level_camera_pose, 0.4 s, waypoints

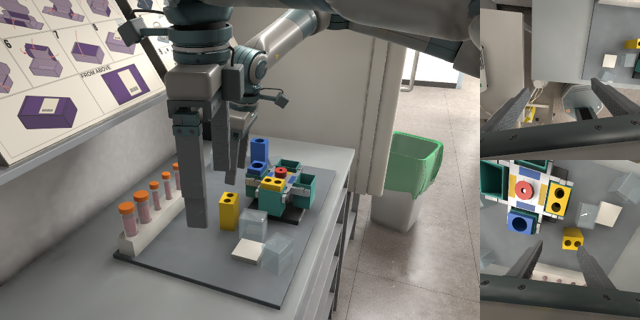R -21 434 803, -12 99 4, -28 1 -96, 72. L -44 254 428, 0 100 0, 16 0 99, 128. Base. Camera 1484, -1 45 89, 100 2 0
R495609451488599504472501404072 L489564357500600500516500599128 B500500500

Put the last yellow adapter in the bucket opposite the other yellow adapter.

R490615444500600501476501403072 L489563357500600500516500599128
